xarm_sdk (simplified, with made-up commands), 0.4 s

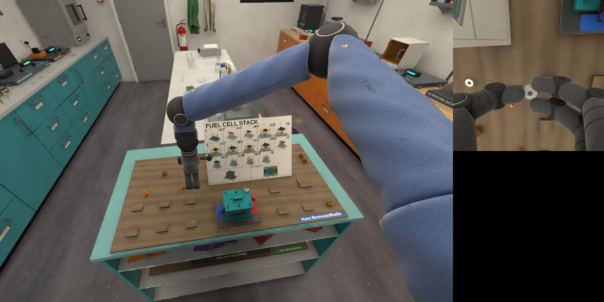R 676 98 96, 2 0 -100, -100 -1 -2, 6, tips 0 -16 158, 15 12 160, -15 12 160. Base. Head -4 42. Camera 141 -7 757, 74 -5 -67, -6 -100 0
arm.set_servo_cartesian([675.9, 98.2, 95.9, -178.9, 0.0, -89.3])
arm.set_gripper_position(32)
arm.move_thumb(0.0, -16.3, 158.4)
arm.move_index(15.2, 12.2, 159.8)
arm.move_middle(-15.2, 11.6, 159.6)
base.move(0.0, 0.0, 0.0)
head.move(-3.6, 42.0)

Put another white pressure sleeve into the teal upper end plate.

arm.set_servo_cartesian([598.7, 34.5, 127.2, -179.4, 0.1, -75.5])
arm.set_gripper_position(16)
arm.move_thumb(0.0, -14.6, 157.7)
arm.move_index(15.2, 11.1, 159.3)
arm.move_middle(-15.2, 10.3, 159.2)
head.move(-3.8, 42.0)
